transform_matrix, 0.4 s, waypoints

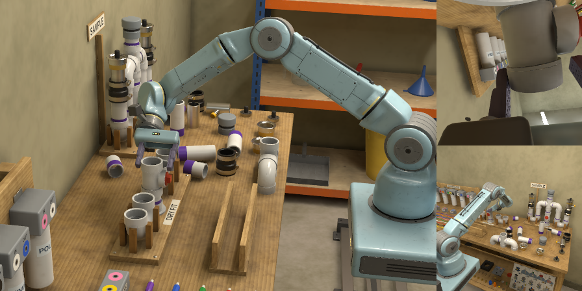R 686 104 142, 1 87 -50, -100 1 0, 63. Base. Camera 320 1596 903, 11 -90 -42, -99 -14 3
matrix: -0.003 -1.000 0.007 0.686 -0.497 0.008 0.868 0.104 -0.868 -0.001 -0.497 0.142; gripper: 0.063
base: 0.000 0.000 0.000

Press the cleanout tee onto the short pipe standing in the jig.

matrix: 0.011 -1.000 0.015 0.687 -0.520 0.007 0.854 0.083 -0.854 -0.018 -0.520 0.154
